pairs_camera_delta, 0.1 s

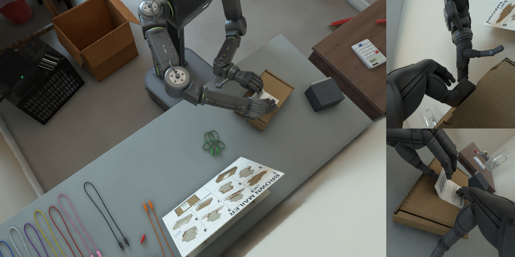R 279 -73 1178, -6 37 93, 80 -54 27, 81, tips 12 -31 89, 18 110 90, 3 111 90, -11 111 87, -26 105 70. L 276 -160 1175, 76 60 25, -29 -4 96, 17, tips 13 -24 104, 17 -53 105, 3 -53 105, -10 -53 102, -23 -55 92. Base. Camera 1939, 1 -33 -94

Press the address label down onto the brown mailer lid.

R: position x=-1 y=+1 z=+3 rotation rx=-0.6 ry=-1.2 rz=+0.3 thumb thumb_x=+0 thumb_y=+0 thumb_z=+1 index index_x=+0 index_y=+0 index_z=+0 middle middle_x=+0 middle_y=-1 middle_z=+2 ring ring_x=+0 ring_y=+0 ring_z=+0 little little_x=+0 little_y=+0 little_z=+0 | L: position x=+2 y=+0 z=-5 rotation rx=-0.8 ry=+1.1 rz=-0.4 grip=+18 thumb thumb_x=+0 thumb_y=+13 thumb_z=-1 index index_x=+0 index_y=-10 index_z=+0 middle middle_x=+0 middle_y=-10 middle_z=+0 ring ring_x=+0 ring_y=-10 ring_z=+0 little little_x=+0 little_y=-9 little_z=+0 | base forward=+0 left=+0 turn_left=+0.0
